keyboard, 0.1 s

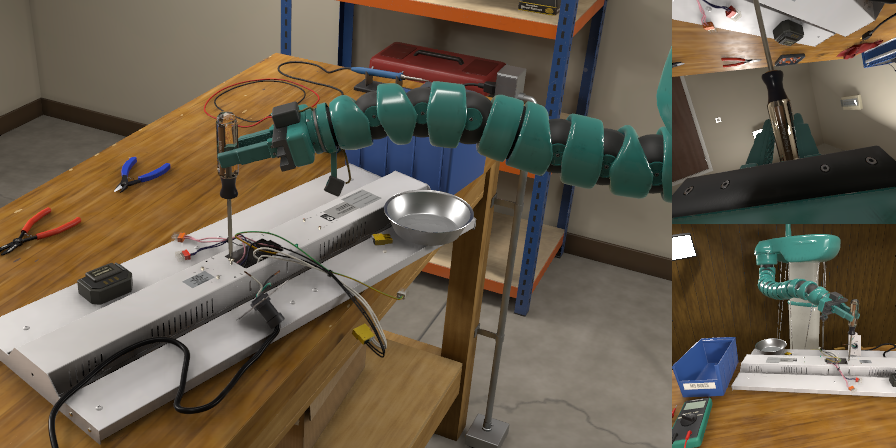R -132 579 1223, -95 30 -1, 1 -1 -100, 25. Camera 808, 2 49 87, 100 -3 0

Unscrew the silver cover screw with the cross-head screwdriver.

> s1 q2 x25
